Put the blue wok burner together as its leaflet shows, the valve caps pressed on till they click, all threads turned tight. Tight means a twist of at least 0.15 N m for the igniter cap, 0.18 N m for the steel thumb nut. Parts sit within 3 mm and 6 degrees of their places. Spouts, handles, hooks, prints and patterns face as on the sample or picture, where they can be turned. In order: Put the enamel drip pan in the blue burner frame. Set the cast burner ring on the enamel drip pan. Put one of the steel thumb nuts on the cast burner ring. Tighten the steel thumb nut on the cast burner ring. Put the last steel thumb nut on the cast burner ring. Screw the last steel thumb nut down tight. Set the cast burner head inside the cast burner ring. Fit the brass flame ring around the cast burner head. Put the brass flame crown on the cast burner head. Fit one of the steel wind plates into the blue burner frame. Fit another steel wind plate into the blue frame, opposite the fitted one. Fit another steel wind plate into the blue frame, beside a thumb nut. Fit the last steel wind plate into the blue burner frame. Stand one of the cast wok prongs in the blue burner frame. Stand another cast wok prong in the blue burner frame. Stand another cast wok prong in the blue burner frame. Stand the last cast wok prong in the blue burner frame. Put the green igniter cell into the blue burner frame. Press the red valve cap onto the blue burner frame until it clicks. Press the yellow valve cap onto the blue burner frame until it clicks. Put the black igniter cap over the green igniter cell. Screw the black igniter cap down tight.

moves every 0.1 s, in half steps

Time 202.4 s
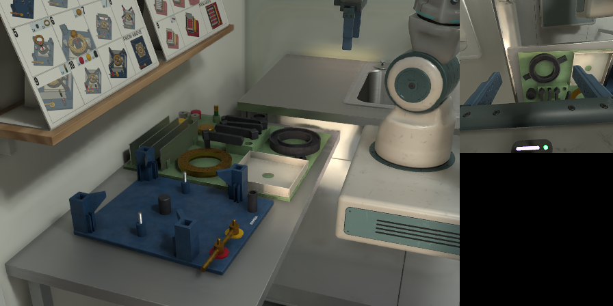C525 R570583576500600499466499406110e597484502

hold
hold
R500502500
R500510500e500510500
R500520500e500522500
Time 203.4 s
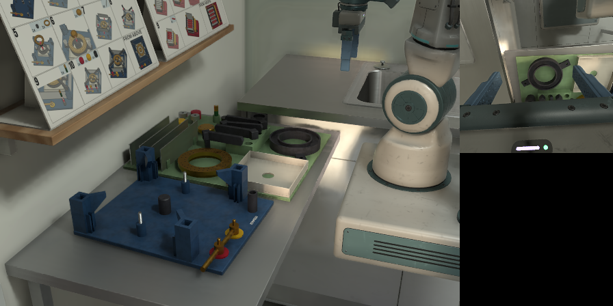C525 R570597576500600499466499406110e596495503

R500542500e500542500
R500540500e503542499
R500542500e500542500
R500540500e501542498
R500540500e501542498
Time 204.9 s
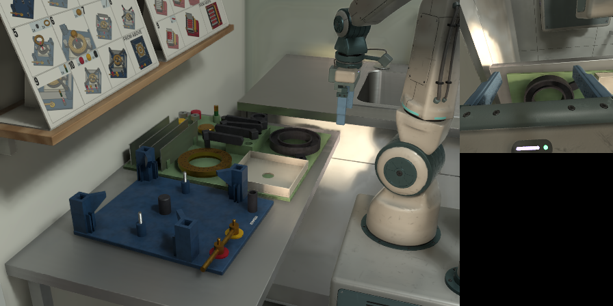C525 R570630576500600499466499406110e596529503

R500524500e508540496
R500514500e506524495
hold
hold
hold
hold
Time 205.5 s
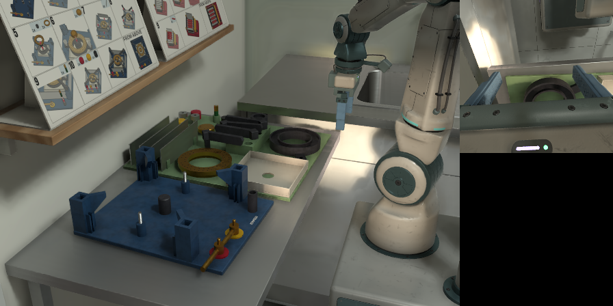C525 R570633576500600499466499406110e597534502

R500500500
hold
Re503506499
Re506512495
Re508518494
R500498500e509522492
Re511526491
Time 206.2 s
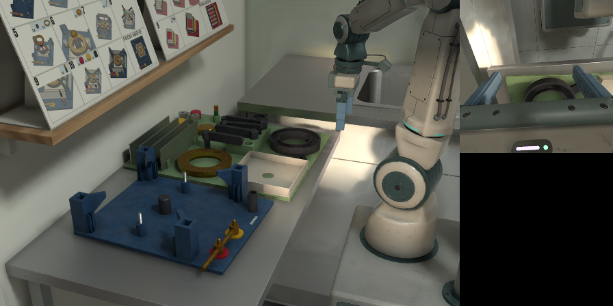C525 R570633576500600499466499406110e599538501

Re511528491
Re511532491
Re513536492
Re513540492
Re511542491
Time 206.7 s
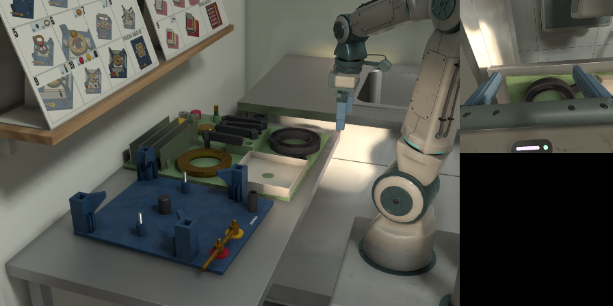C525 R570633576500600499466499406110e602547499

Re511544491
Re511544493
Re508544494
Re506544494
R502500501e506544495
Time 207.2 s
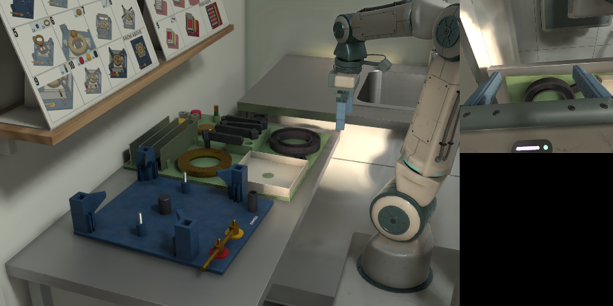C525 R569633576500600499466499406110e605559497

Re506542495
Re503542497
Re503542497
Re503542499
Re500542500
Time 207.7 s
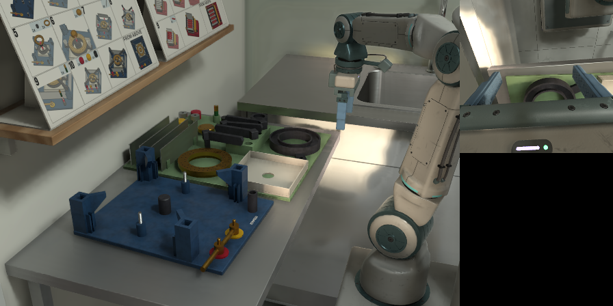C525 R570632576500600499466499406110e606570496

Re500542500
Re500540500
Re498534499
R500502500e497526501
Re497522501
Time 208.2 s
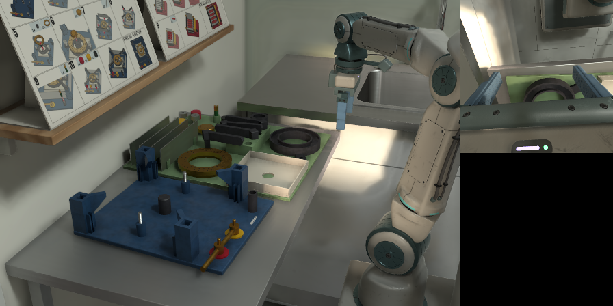C525 R569633576500600499466499406110e606580496

hold
Re500512500
hold
hold
hold
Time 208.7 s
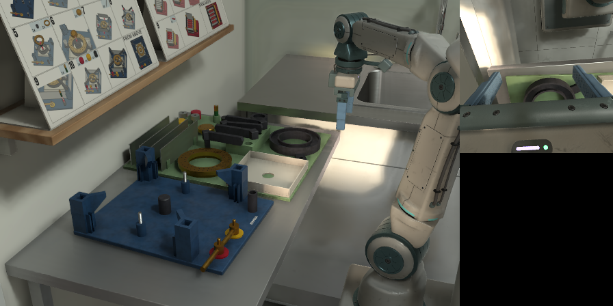C525 R569633576500600499466499406110e606583496

hold
R480504490500502500460
R459506478500502500460
R438506470500502500460
R425506466500502500460
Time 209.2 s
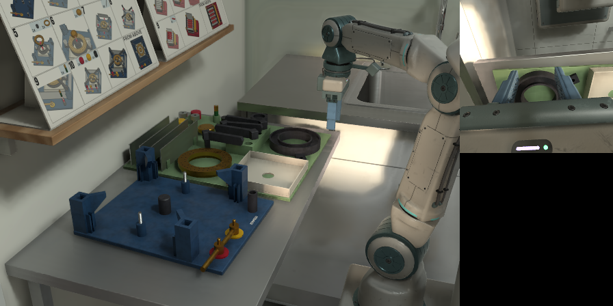C525 R560634571500600499464500407040e605582496

R412504460500502500469
R407504456500504500500
R405504455
R407510456499504502500
R420522460
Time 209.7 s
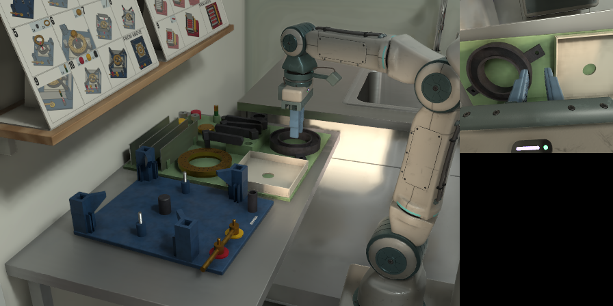C525 R535636559501600500461500408024e600582498

R437532467
R456534480
R473528487500502500500
R487516494
hold
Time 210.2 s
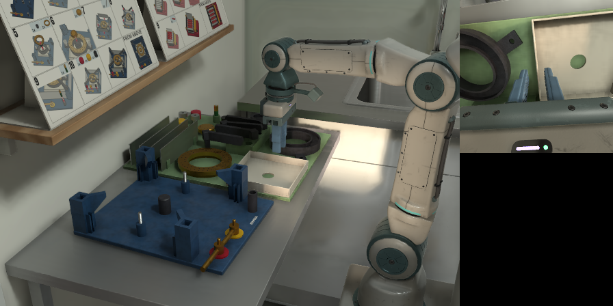C525 R527643554501600500460500408024e596581500

hold
hold
hold
R500510500
R499522497499498502500
R499532497
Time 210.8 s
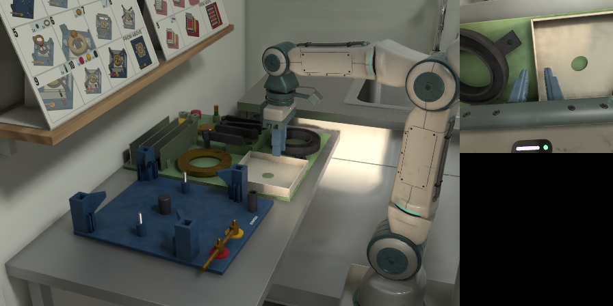C525 R527646554500600499461499408024e596581500

R500534500
R500528500
R500516500
R500506500
hold
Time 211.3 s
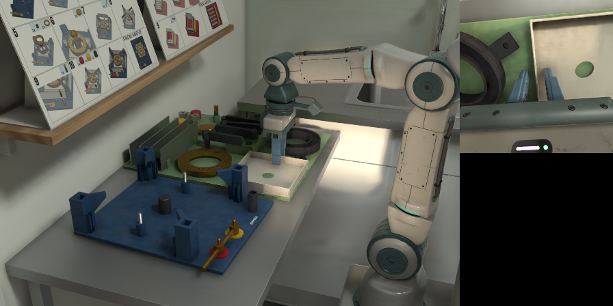C525 R527651554500600499461499408024e596581500

R500500500
hold
R500500500500500500476
hold
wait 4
R500488500
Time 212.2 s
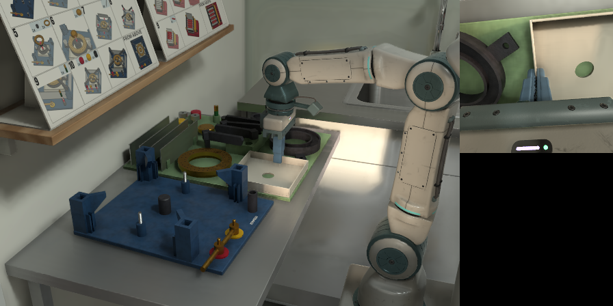C525 R527651554500600499461499408002e596581500

R500474500
R501460498498502499500
R503452499497506501500
R508444494495514503500
R512440487493524502500
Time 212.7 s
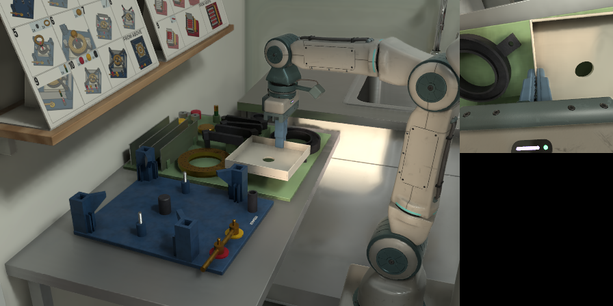C525 R528638553499600498454498411002e597581499

R506438481491534501500
R495440475491538501500
R479450466493538502500
R468462456496538501500
R458472447496538499500
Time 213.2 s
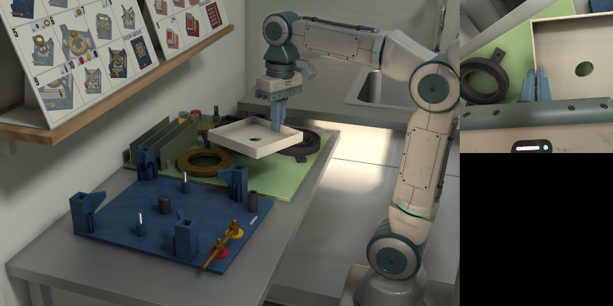C525 R523625544498600493426494433002e597581499

R452480441496536499500
R445486436498536499500
R443490434501538498500
R442492431501538498500
R443494429501538498500
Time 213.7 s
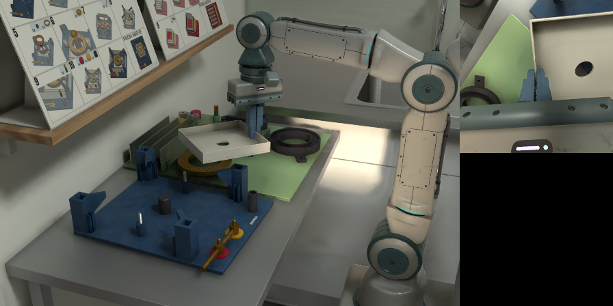C525 R509623526499600495407497463002e592581499

R440496431500538500500
R440496431500538500500
R442496431503538499500
R444498432503538499500
R446500432502538501500
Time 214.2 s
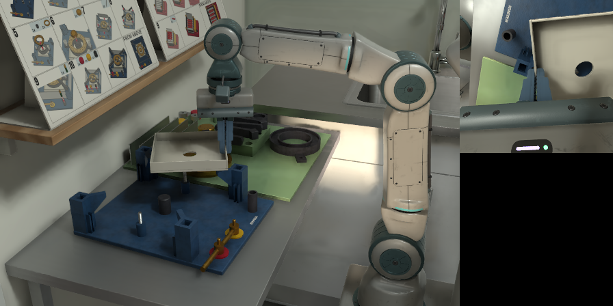C525 R493622508500600498400500498002e581581502

R447502435502540501500
R450506438502540501500
R455512442500538500500
R465514451499534502500
R472516462499528502500
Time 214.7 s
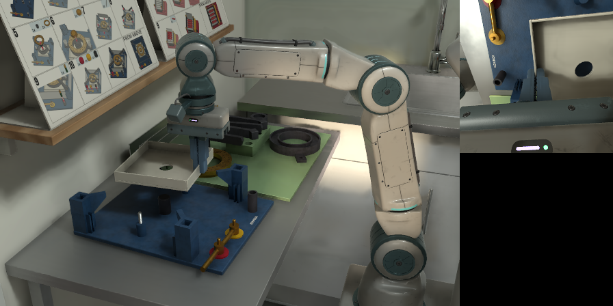C525 R482625492501600500405501532002e568583503

R483514476499522502500
R490512484502516501500
R496506492
R497500497499502502500
hold
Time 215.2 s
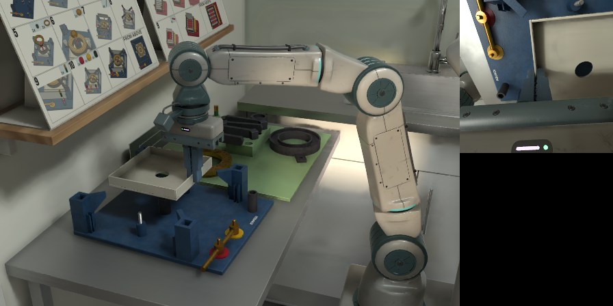C525 R480628489501600499409502541002e565584502

R501498503501500503500
hold
hold
R500518500
R501540498501500503500
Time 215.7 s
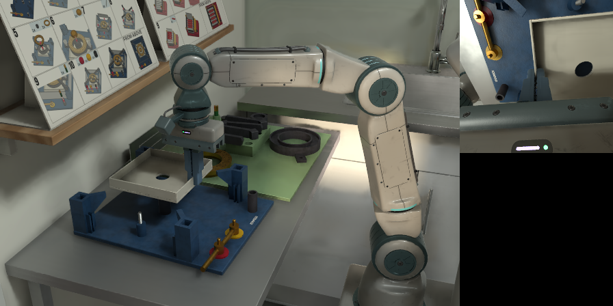C525 R480629489501600500409501541002e566583502

R501550498
R500546500
R500536500
R500526500
R502526501
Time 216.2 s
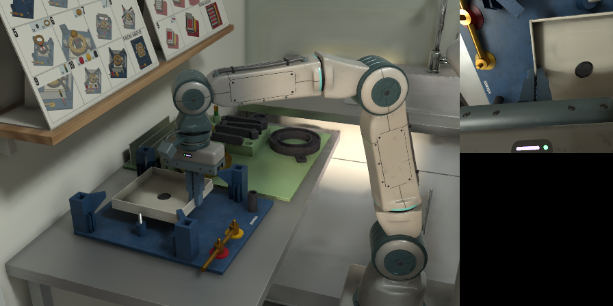C525 R480642489500600500409500541002e567583502

R500532500
R500530500
R500524500
R499516502
R502512501
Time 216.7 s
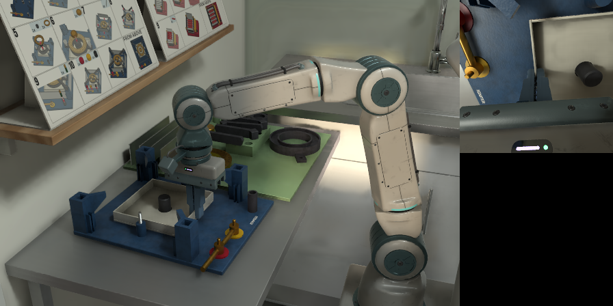C525 R480649489501600500409500541002e567583502

R500504500
hold
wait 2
R500500500500500500513
hold
hold
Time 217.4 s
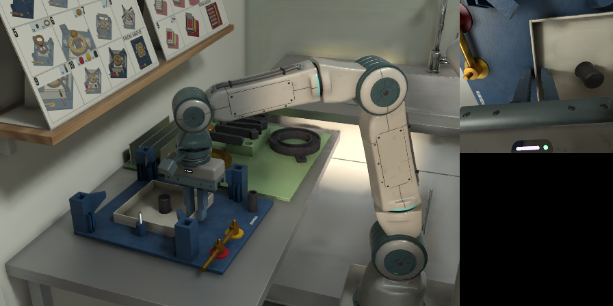C525 R480649489501600500409501541015e567583502

hold
hold
hold
R501476503
R503452505500496500500
R517436520500486500500
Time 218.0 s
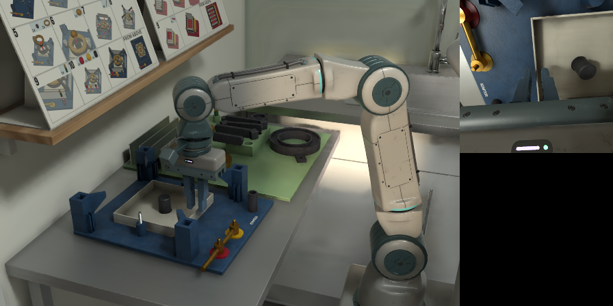C525 R481643490500600500408500539015e568583502

R532434539500474500534
R546434559500468500500
R554442569500466500500
R559454579500466500500
R561470586501466498500
